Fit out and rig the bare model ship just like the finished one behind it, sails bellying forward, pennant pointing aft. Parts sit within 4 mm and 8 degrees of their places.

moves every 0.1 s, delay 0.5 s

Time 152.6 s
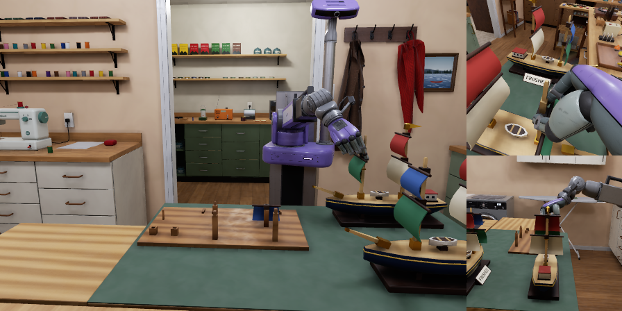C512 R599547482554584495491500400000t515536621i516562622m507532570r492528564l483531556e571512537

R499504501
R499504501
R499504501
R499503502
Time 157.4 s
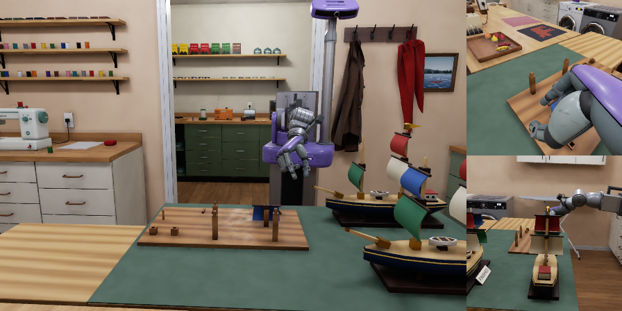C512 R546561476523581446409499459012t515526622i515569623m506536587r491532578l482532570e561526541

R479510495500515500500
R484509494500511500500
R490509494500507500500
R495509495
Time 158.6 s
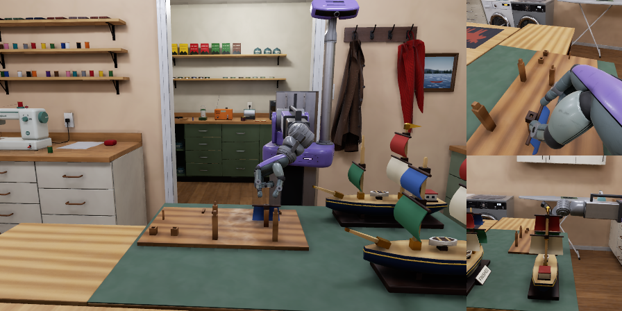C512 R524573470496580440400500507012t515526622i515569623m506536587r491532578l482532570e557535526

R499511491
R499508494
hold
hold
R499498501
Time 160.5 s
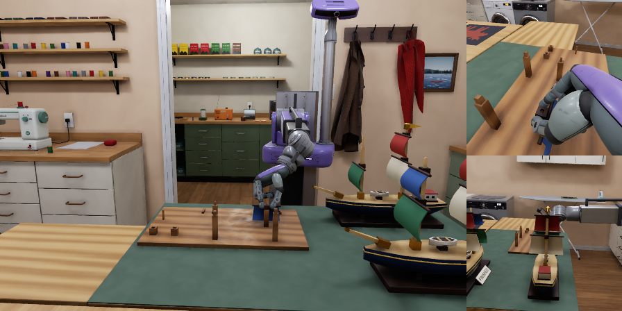C512 R524579465495579438400500507000t516534621i516562622m506535585r491531577l482532568e557541522

Rt501513496i502486496m501499496r500499496l501500496
Rm500499496r500499496l500500497
R501496501m500499496r500499496l500500498
R501492501t502513495m500500496r500499496l500500498
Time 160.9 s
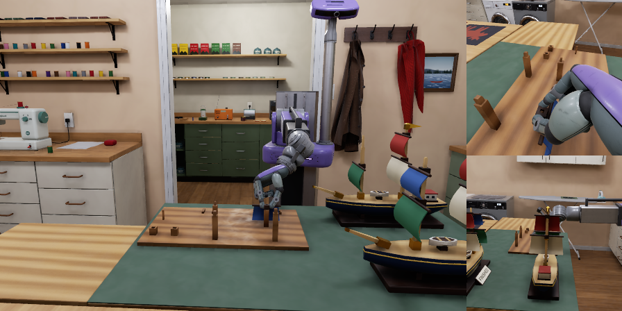C512 R524579465495579438400500507000t515535621i516560622m506533580r492530572l483531563e557541522

R501486501
R502480502500499500500m500500497r500500497
R506473503500495500500
R513466505500490500500
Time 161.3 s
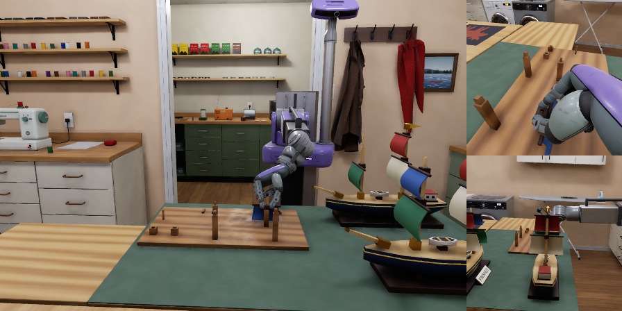C512 R524579465495579438400500507000t515535621i516561622m507531575r492529568l484531559e557541522

R520465507500486500500i502488497m500501498r500501497
R525469508500483500500
R528473508500481500500
R529476508500480501500
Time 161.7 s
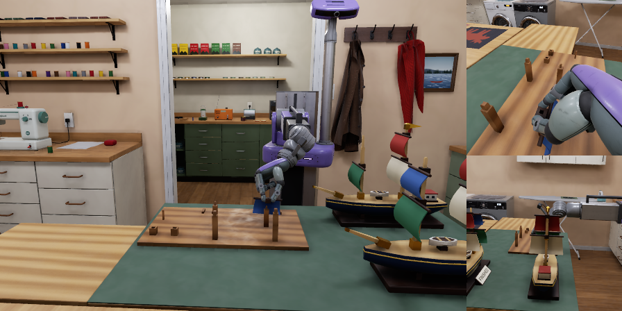C512 R525571465497579438400500504000t515534621i516560622m507531572r492528566l483531557e557534523

R529478508500480501500
R529478509501480500500
R529480508501481500500
R529480508500481500500
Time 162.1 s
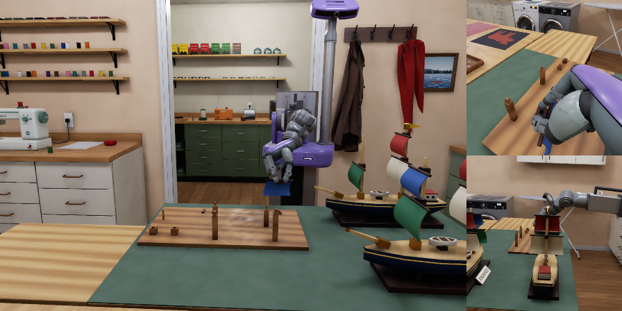C512 R536558468511579440402499481000t515534621i516560622m507532570r492529564l483531556e560523531

R529480508500480500500
R528479508501480500500
R529479508501480499500
R529479507500480499500t503515495
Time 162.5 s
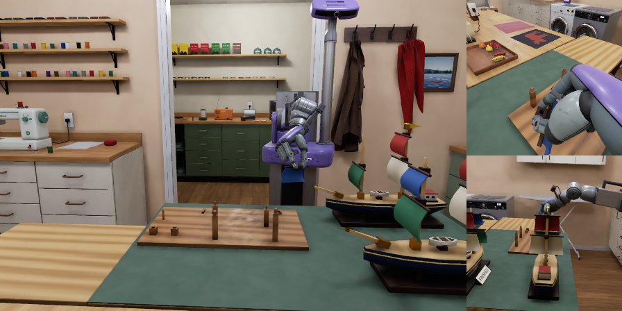C512 R550549471527580447412499453000t515534621i516560622m507532570r492529564l483531556e562516538

R529480507500480500500
R529480507501480500500
R529480507501480500500
R529480507501480500500
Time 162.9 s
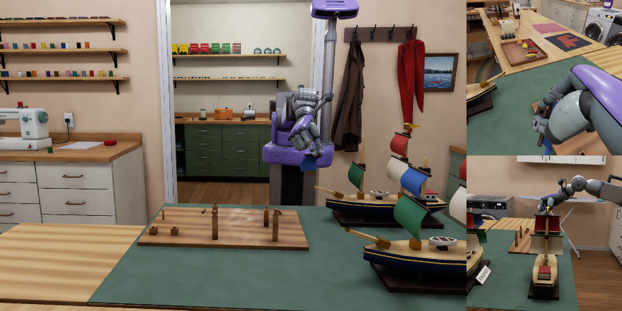C512 R563541474540581457429499430000t515534621i516560622m507532570r492529564l483531556e563508541

R529480507501481499500
R530480507501480499500
R528483507501481500500
R525485506500483500500
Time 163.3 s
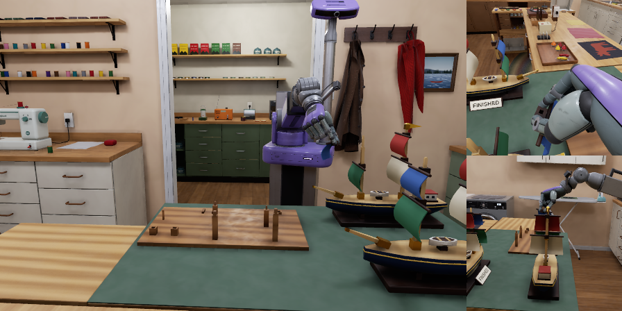C512 R577532477550582471452499412000t516534622i516560622m507532570r492529564l483531556e564501541

R519490505500487500500
R513496503501491499500
R508502502501495499500
R503507502
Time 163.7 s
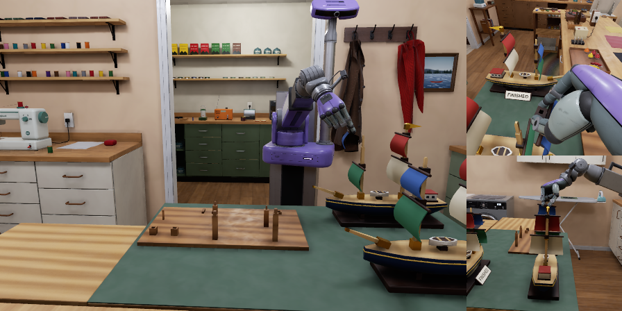C512 R590525480556582487479500402000t516534622i516560622m507532570r492529564l483531556e566494538

R500507502500499500500
hold
hold
hold
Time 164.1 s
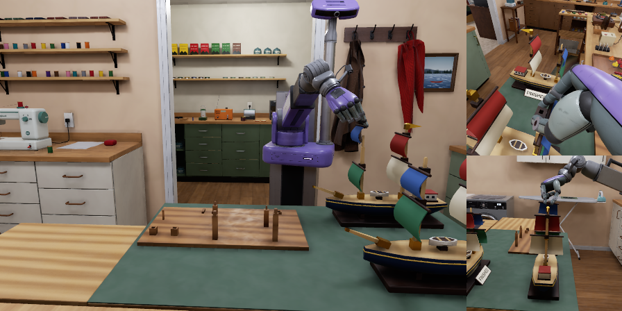C512 R597523481557582496493500400000t516534622i516560622m507532570r492529564l483531556e568492535

hold
hold
R498499501
Rt502516494i502489497
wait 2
R499500501
R498500501502500500500
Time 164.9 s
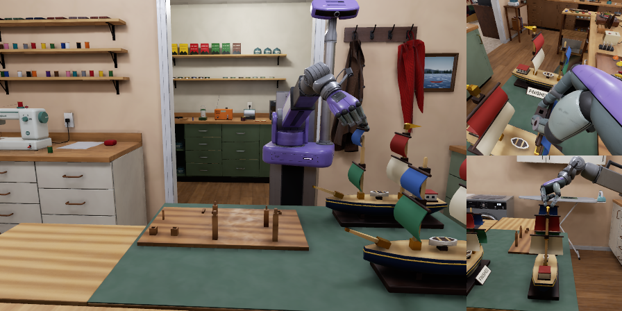C512 R597525481557582497494500400000t516534622i516560622m507532570r492529564l483531556e568494535

R498501501503500499500
R498501501503499499500
R498502501503499500500
R498503501
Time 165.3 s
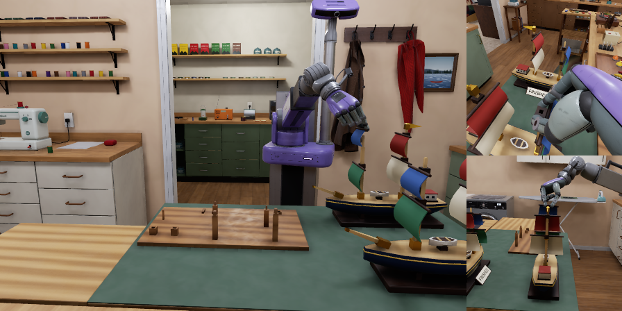C512 R597525481557582497494500400000t516534622i517560622m507532570r492529564l483531556e568494535

R499504501
R499504501
R499505501
R499505501
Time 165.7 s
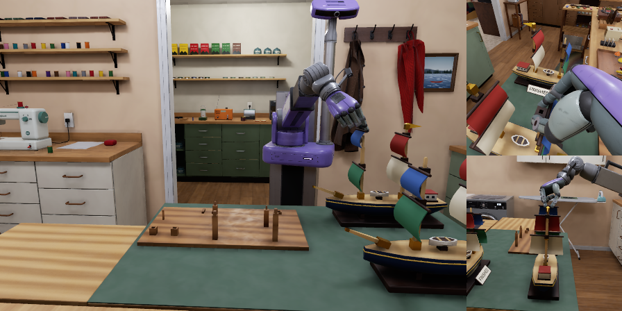C512 R596526481558582500494504400000t516534622i517560622m507532570r492529564l483531556e567494533

R500504501
R500504501
R499505501
R499505502
